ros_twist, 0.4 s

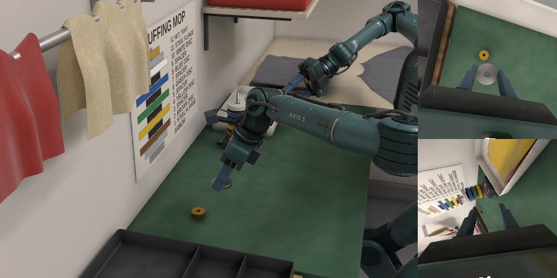R 448 -122 113, 59 66 -46, -31 -35 -89, 50. L 515 360 101, 43 1 -90, 3 -100 0, 45. Base. Camera 229 1330 700, 28 -85 -44, -95 -30 -1

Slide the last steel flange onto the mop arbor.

right_twist: {linear: {x: 0.000, y: 0.000, z: 0.000}, angular: {x: 0.00, y: 0.00, z: 0.00}}
right_gripper: {position: 0.050}
left_twist: {linear: {x: 0.011, y: -0.182, z: 0.055}, angular: {x: -0.01, y: 0.00, z: -0.20}}
left_gripper: {position: 0.041}
cmd_vel: {linear: {x: 0.000, y: 0.000}, angular: {z: 0.000}}
